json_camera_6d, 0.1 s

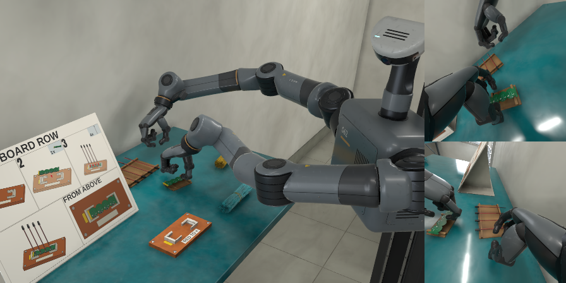R -186 16 1606, 19 97 15, -85 24 -47, 6, tips 17 30 108, 25 62 109, 6 44 75, -13 40 67. L -111 110 1484, -5 91 41, 85 25 -45, 17, tips 17 -23 108, 26 -69 109, 6 -44 75, -13 -40 67. Camera 764, 5 -90 -42
{"right": {"position": [-0.186, 0.016, 1.606], "rotation": [0.487, 0.039, -0.873, -0.853, 0.236, -0.465], "gripper": 0.006, "thumb": [0.017, 0.030, 0.108], "index": [0.025, 0.062, 0.109], "middle": [0.006, 0.044, 0.075], "ring": [-0.013, 0.040, 0.067]}, "left": {"position": [-0.111, 0.110, 1.484], "rotation": [0.518, -0.330, 0.789, 0.854, 0.255, -0.454], "gripper": 0.017, "thumb": [0.017, -0.023, 0.108], "index": [0.026, -0.069, 0.109], "middle": [0.006, -0.044, 0.075], "ring": [-0.013, -0.040, 0.067]}}

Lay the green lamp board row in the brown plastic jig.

{"right": {"position": [-0.186, 0.016, 1.606], "rotation": [0.487, 0.039, -0.873, -0.853, 0.236, -0.465], "gripper": 0.006, "thumb": [0.017, 0.030, 0.107], "index": [0.025, 0.062, 0.109], "middle": [0.006, 0.044, 0.075], "ring": [-0.013, 0.040, 0.066]}, "left": {"position": [-0.115, 0.121, 1.492], "rotation": [0.518, -0.332, 0.789, 0.854, 0.259, -0.451], "gripper": 0.017, "thumb": [0.017, -0.023, 0.107], "index": [0.026, -0.069, 0.109], "middle": [0.006, -0.044, 0.075], "ring": [-0.013, -0.040, 0.067]}}
